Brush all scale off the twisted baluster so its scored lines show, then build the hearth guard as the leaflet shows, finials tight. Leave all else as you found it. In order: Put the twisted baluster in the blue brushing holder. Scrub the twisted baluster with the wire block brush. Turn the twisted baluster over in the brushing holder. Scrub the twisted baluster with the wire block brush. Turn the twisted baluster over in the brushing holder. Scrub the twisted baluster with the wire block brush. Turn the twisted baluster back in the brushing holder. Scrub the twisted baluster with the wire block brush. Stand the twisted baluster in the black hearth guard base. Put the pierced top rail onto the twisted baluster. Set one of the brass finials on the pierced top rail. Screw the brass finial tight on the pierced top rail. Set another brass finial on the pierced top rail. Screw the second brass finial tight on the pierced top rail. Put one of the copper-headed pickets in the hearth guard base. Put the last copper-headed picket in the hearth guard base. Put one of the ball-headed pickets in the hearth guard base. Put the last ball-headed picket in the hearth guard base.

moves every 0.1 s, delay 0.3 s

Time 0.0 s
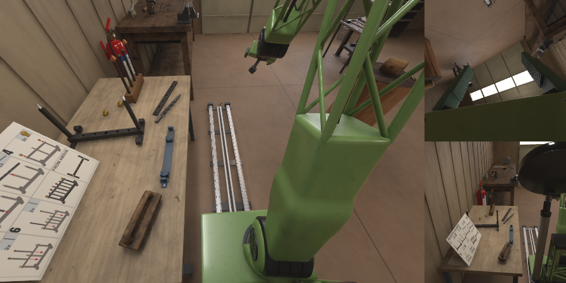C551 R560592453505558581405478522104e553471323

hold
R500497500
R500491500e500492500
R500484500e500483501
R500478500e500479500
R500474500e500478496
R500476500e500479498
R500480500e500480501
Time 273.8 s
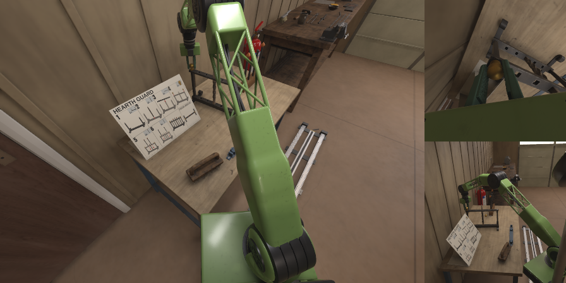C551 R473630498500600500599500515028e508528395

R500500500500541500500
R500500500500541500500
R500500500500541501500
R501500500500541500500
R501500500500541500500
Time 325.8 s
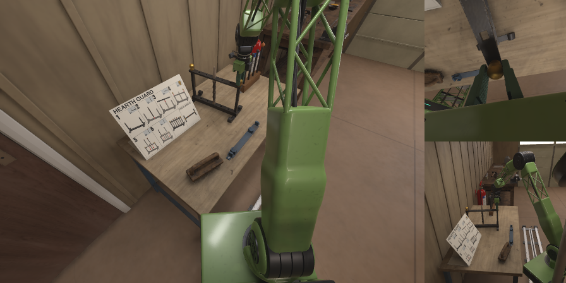C551 R543630455500600500564500577028e547493365

R501500499500540500500
R501500499500540500500
R500500499500540500500
R500500499500540500500
R500500499500540500500
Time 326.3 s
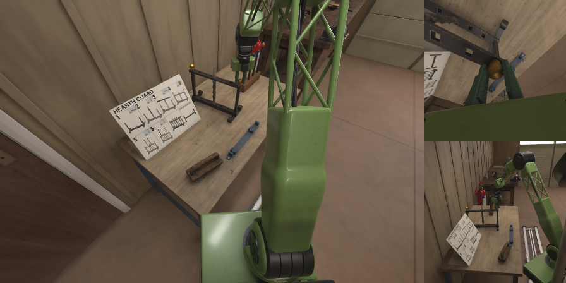C551 R543630455500600500598500519028e547493366

R500500499500541500500
R500500500500541500500
R501500500500541500500
R501500500500541500500
R500500500500541500500
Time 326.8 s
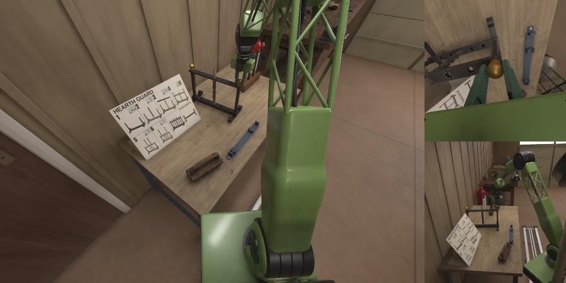C551 R543630454500600500580500439029e547493365

R500500500500541500500
R501500500500541500500
R501500500500541500500
R500500499500541500500
R500500500500541500500
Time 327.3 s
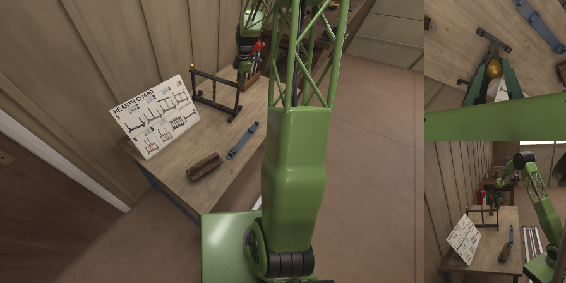C551 R543630454500600500515500401028e547493366

R500501499500541500500
R500501500500541500500
R500500500500541500500
R500500500500541500500
R500500500500541500500
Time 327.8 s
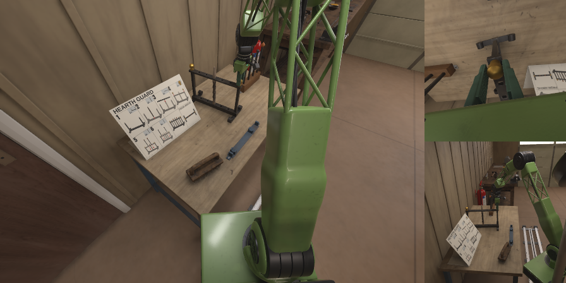C551 R543630454500600500449500414028e547493365

R500500500500536500500
R500500500500521500500
hold
hold
R500500500500501500514
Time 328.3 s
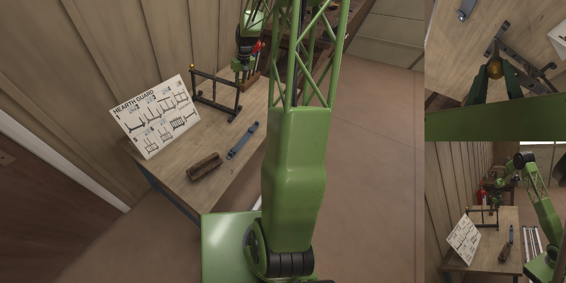C551 R543630454500600500403500474028e547493365

hold
hold
hold
hold
hold
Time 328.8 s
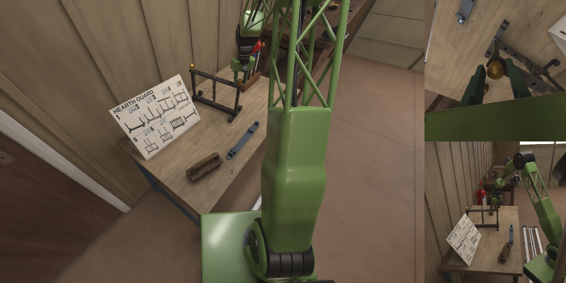C551 R543630454500600500403500477041e547493365

R500482500500498500500
R500465501500494499500
R502460501501482498500
R504467504502470496496
R512476509502464495500
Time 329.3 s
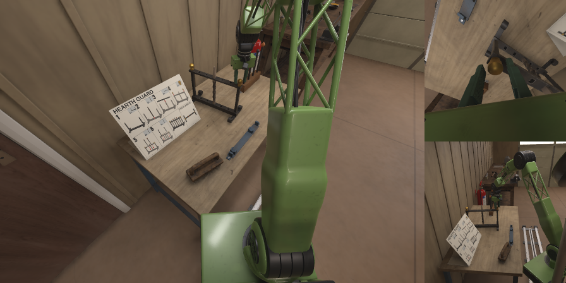C551 R543627454500600500403500476042e547492363

R519484515502463495500
R525492521501463494500
R528495522501463493500
R529496523500464493500
R529496523499464492500
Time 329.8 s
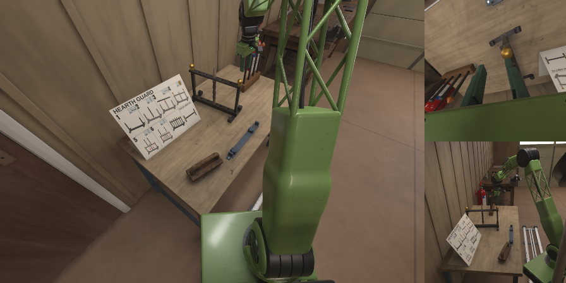C551 R550610460507600506435509425038e548487357

R529496523499464492500
R529496523499464492500
R529495523498464491500
R528495524497464490500
R529496523497464490500
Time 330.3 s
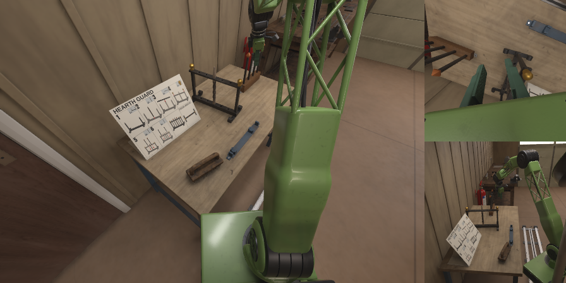C551 R564608471514598511494512401038e553491362

R527495521497467490500
R517496513498480494500
R504500504500493498500
R500500500
hold
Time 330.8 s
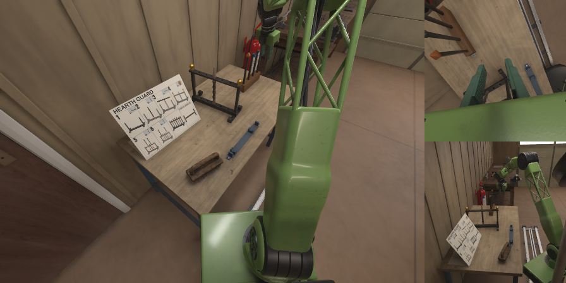C551 R581605484522596518562501422038e559495368

B501499500
B506495504
B515487512
B525477521
R501501501 B534469528
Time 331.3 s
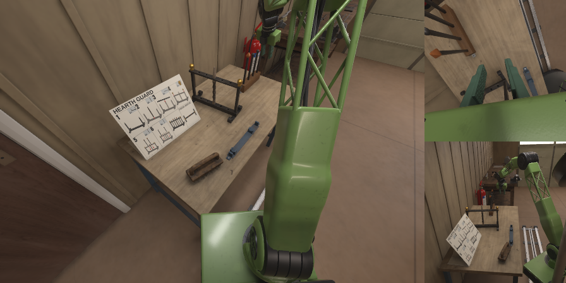C551 R581605485522596519564501423038e559495368

B540464532
B541460534
B540458535
B537460533
B530464528
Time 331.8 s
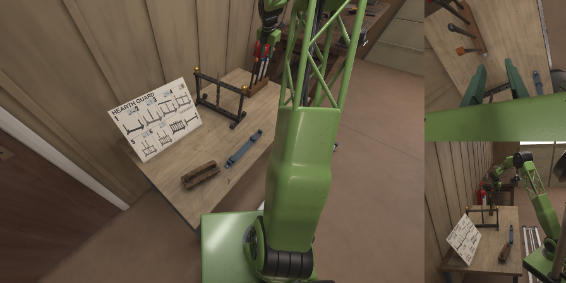C551 R581605485522596519564501423038e559495366

B523472522
R500499499500500500500 B515482515
B506492507
hold
hold
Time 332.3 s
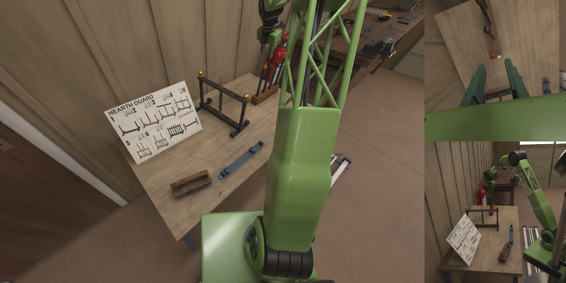C551 R582605485522596519564500423038e559495367

hold
hold
hold
R502521501
R504539502
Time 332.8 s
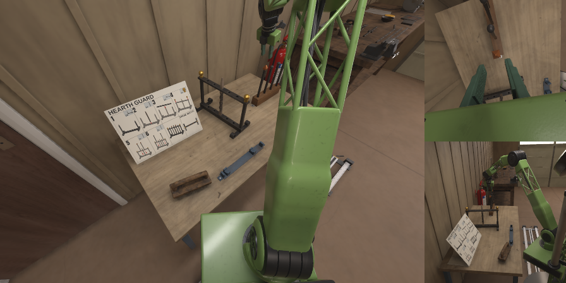C551 R581605485522596519564500423038e559495369

R504530503
R501507500
R500499499
R500501501
hold
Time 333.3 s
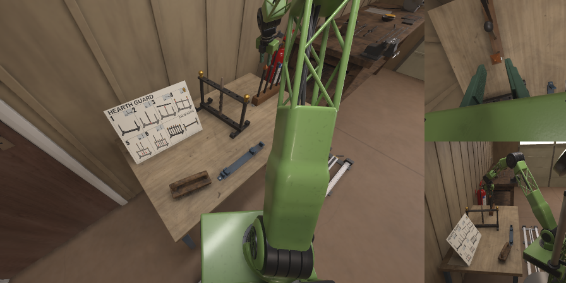C551 R583616485522596519564500423038e560499373

hold
hold
R500499499
hold
hold
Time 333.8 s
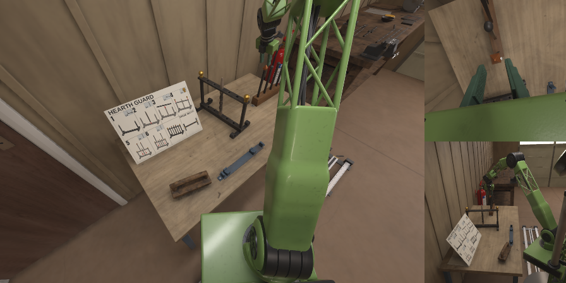C551 R583616485522596519564500423038e560499373

hold
R503510502
R506520505
R507525506
R506521504
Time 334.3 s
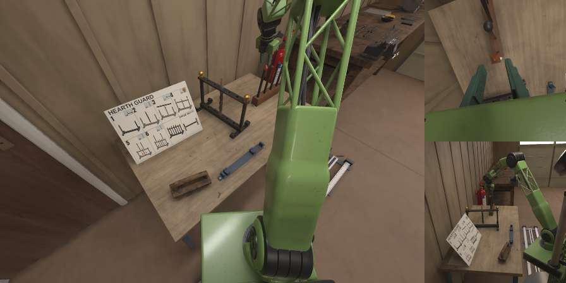C551 R583616485522596519564500423038e560499373

R504513503
R501507502
R500501500
hold
R500500500500500500462
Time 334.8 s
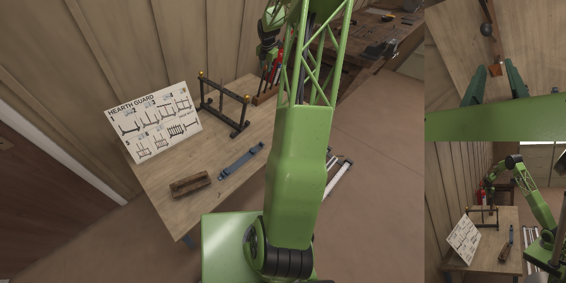C551 R586626488522596519564500423038e562504379

hold
hold
hold
hold
hold
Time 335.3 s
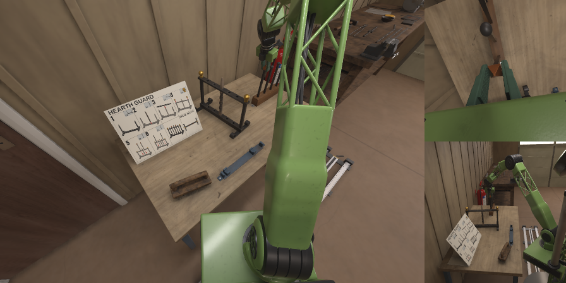C551 R586626488522596519564500423022e562504379

hold
hold
R500482500
R500464500
R499456499
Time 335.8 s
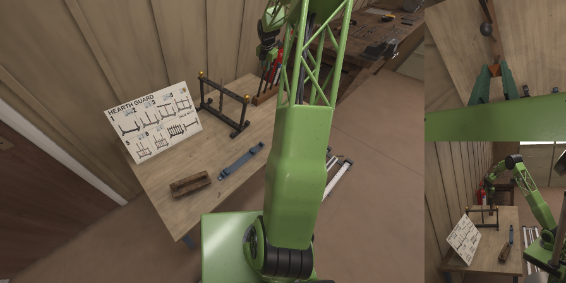C551 R586626488522596519564500423021e562504379

R495459498
R481462493
R466464487500499500500
R457466484500498500500
R455467483500498500500
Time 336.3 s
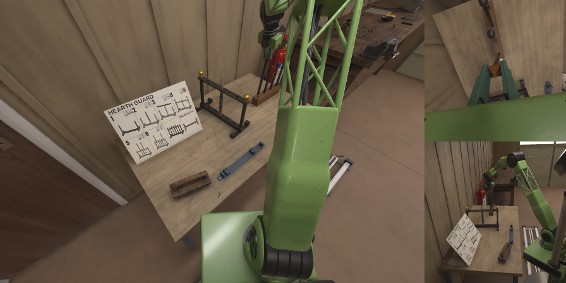C551 R584608487522596518564500423021e561498372

R454467483
R454467483500498500500
R454467483
R454467483501498500500
R454468483
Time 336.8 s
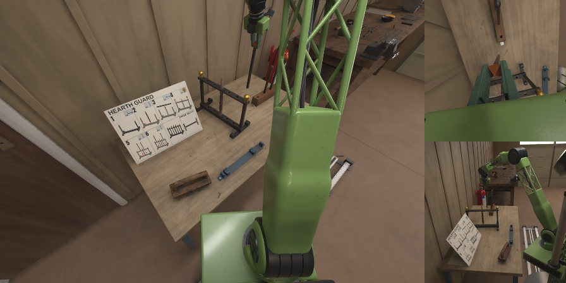C551 R560589478521596519566500425021e550488359

R455467483500499500500
R454467483500498500500
R454467483
R454467483500498500500
R456470484
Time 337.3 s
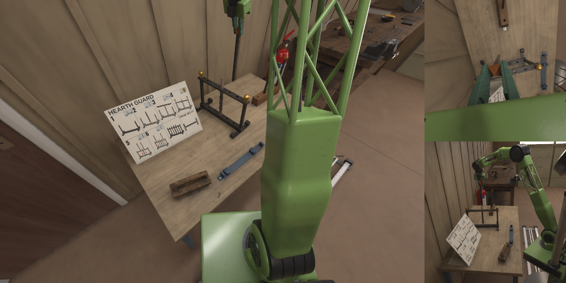C551 R534571468521596520569500427021e540481347

R464485486500499501500
R473503490501498501500
R486523496
R495532498
R500522500
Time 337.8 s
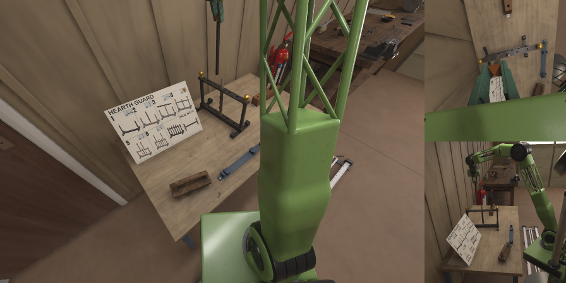C551 R512559460520596521571501430021e531478338

R500506500
hold
hold
hold
hold
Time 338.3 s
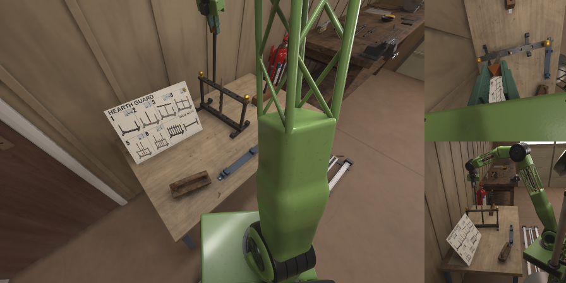C551 R509569459519596521572501430021e529479339

R501503500
R502506500
R501507499
R500506499
R500505500
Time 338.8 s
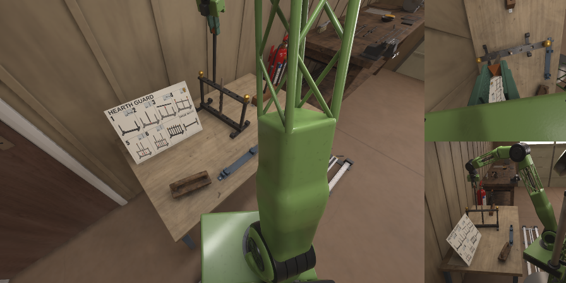C551 R509569459519596521572501430021e529479339

R500504500
R500502500
hold
hold
hold
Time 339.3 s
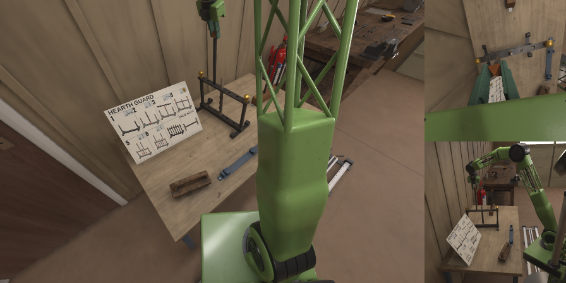C551 R510573459519596521572501430021e529479340

R500509499
R500521500
R500533500
R500539500
R500542500
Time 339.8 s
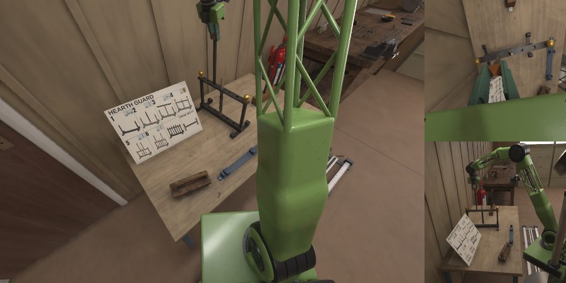C551 R510577459519596521572501430021e529479340

R500543500
R500542499
R500541499
R500542499
R500539499
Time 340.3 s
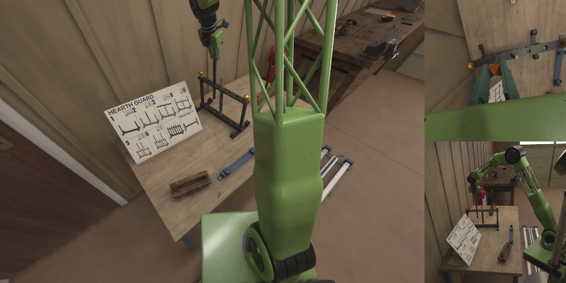C551 R510597459520596521572501430021e527483347

R500523499
R500506499
R500498499
hold
R500500500
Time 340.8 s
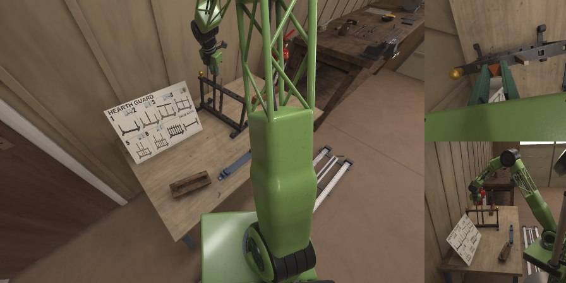C551 R510618459520596521572501430021e524489356

R500502500
R500505500
R500505500
R500504500
R500504499
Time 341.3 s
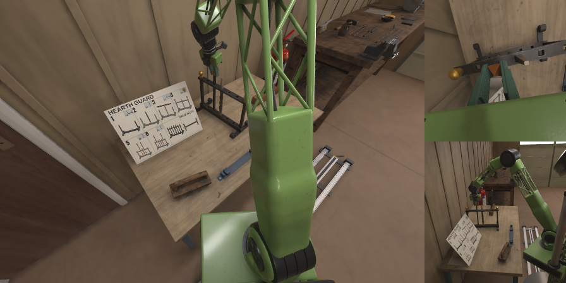C551 R510619459519596521572501430021e524489357

R500504499
hold
R500499500499500500500
hold
hold
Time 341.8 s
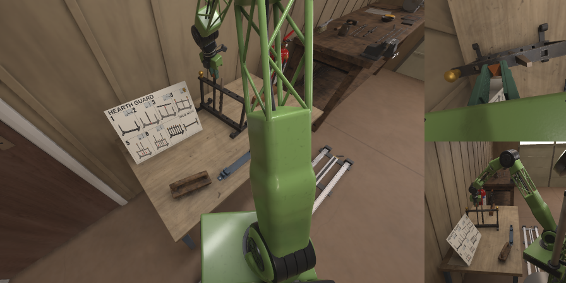C551 R510622459520596521572501430021e524490358

R500505499
R500510500
R500510500
R500505499
hold
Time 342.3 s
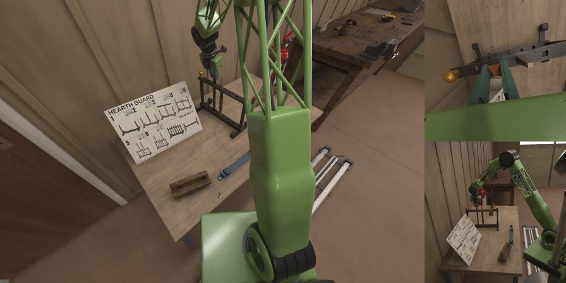C551 R510624459519596521572501430021e523491359

hold
R500500500500500500514
hold
R500500500
hold
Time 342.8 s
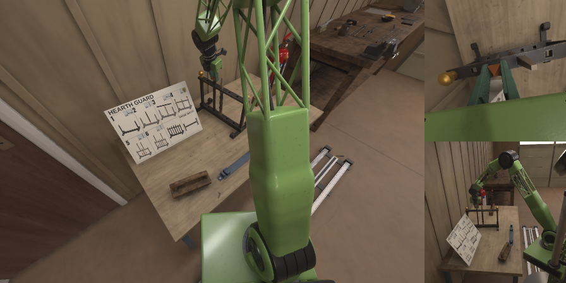C551 R510626459519596521572501430021e523492360

hold
hold
hold
R496482496
R494464493500500500503
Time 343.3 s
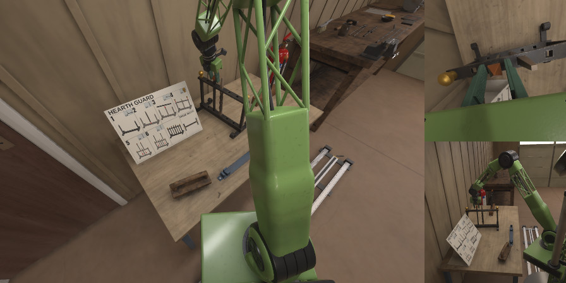C551 R510626459519596521572501430035e523492360

R497453494
R504456501
R523472512500501500500
R542490521500502499500
R551502529500502499500
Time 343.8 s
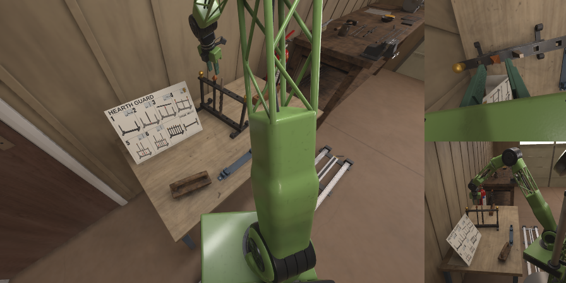C551 R508613457519596521572501430038e524487353

R553503529
R554504529500501500500
R554504529500502499500
R554504529
R554504529501501499500
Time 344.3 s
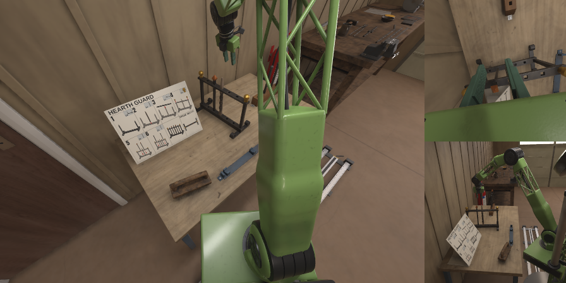C551 R533606470520596521570500429038e535488357

R554504529501501499500
R554504529501501499500
R554504529501502499500
R554504529
R553504529501501499500
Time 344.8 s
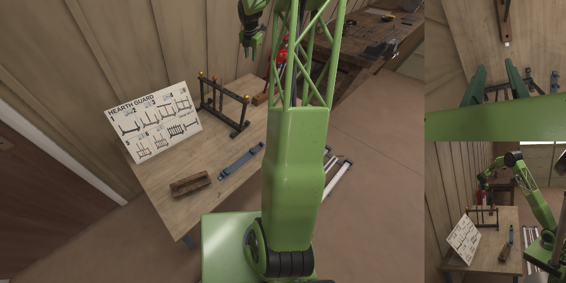C551 R563608486522595520568500427038e549495369

R554504529501501499500
R553504529501501499500
R553504530501502499500
R554504530
R553505528501501499500
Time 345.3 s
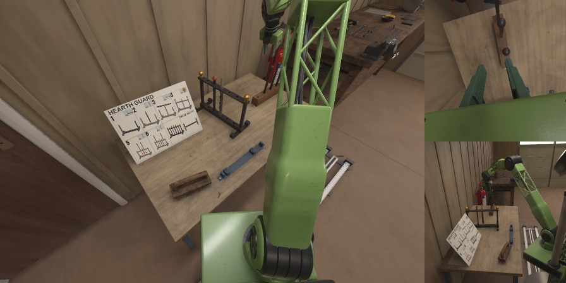C551 R593610502523595520566500425038e564506382

R544510524501501499500
R532514519
R517510511
R506503503
hold
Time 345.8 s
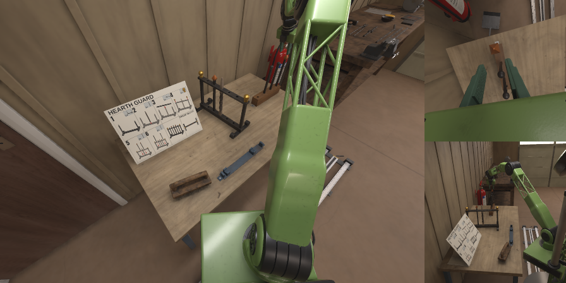C551 R620614517525595520564500423038e579522394

hold
hold
hold
R503510503
R506520505
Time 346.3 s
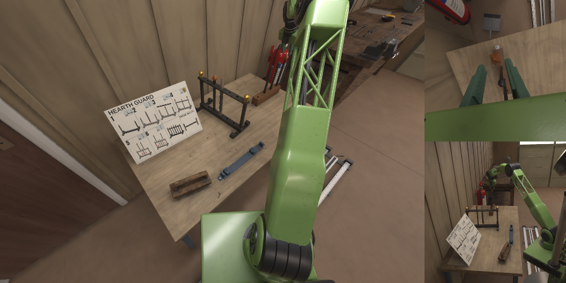C551 R623616519525595521564500423038e582526397

R507524506
R506519505
R504513503
R502507502
hold
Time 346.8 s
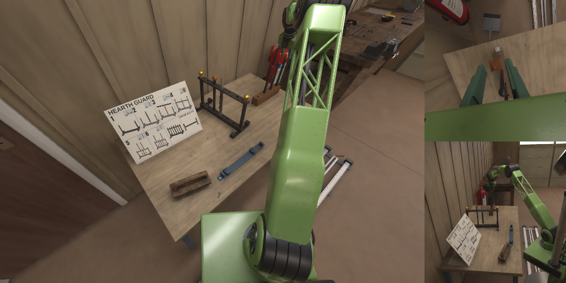C551 R625624521525595521564500423038e583530400

R500500500
R500500500500501500461
hold
R500500500500500500500
hold
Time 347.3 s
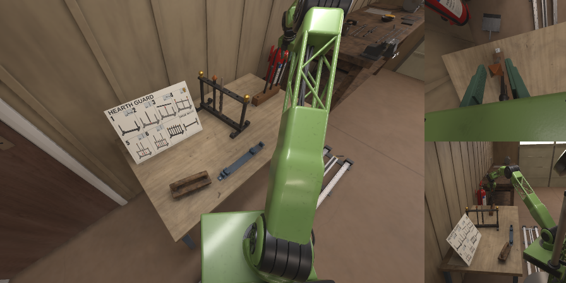C551 R626627522525595521564500423038e584532401

hold
hold
hold
hold
R500481500
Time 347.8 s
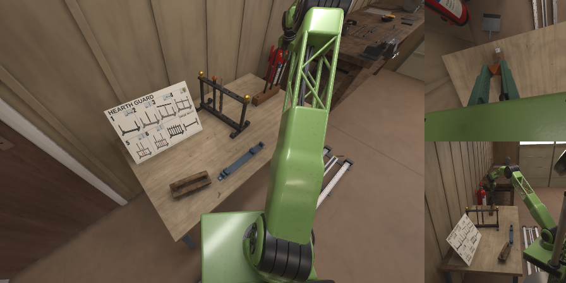C551 R626626522525595521564500423021e584532401

R500462500
R500452499
R500452500
R500447500
R500439500501499500500
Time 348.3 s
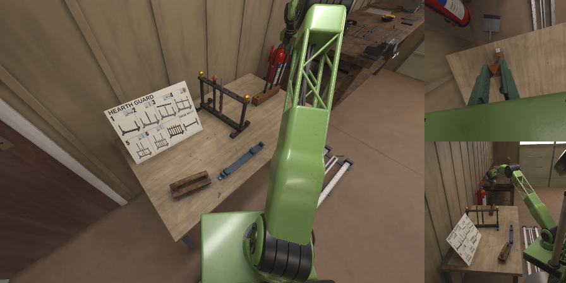C551 R626616522525595520564500423021e584530400

R500438501
R500439500500499499500
R498441499500499499500
R495445496501499500500
R488454490501499500500
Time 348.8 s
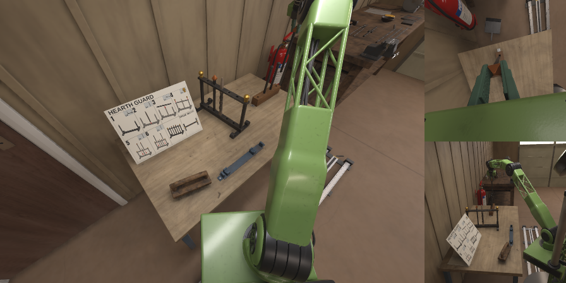C551 R626584521524595520565500424021e583525396

R479464483
R469476475500499500500
R463486468500499500500
R458492463500499500500
R453494460
